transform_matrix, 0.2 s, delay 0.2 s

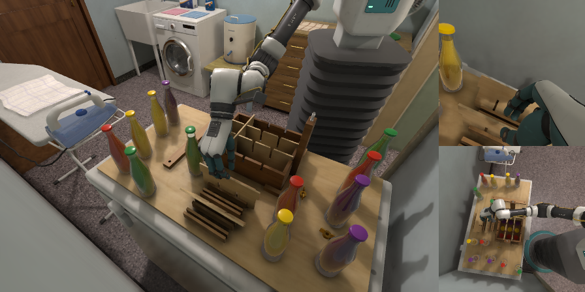R 566 -407 981, 12 27 -96, 92 -39 0, 17, tips 15 31 125, 24 63 125, 7 63 125, -10 40 66, -21 39 59. Base. Camera 922 -351 1425, -70 -15 -70, -18 98 -3
matrix: 0.371 0.921 0.117 0.566 0.880 -0.389 0.272 -0.407 0.296 0.002 -0.955 0.981; gripper: 0.017; thumb: 0.015 0.031 0.125; index: 0.024 0.063 0.125; middle: 0.007 0.063 0.125; ring: -0.010 0.040 0.066; little: -0.021 0.039 0.059
base: 0.000 0.000 0.000

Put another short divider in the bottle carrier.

matrix: 0.364 0.925 0.114 0.568 0.883 -0.381 0.274 -0.408 0.297 0.001 -0.955 0.955; gripper: 0.018; ring: -0.010 0.040 0.065
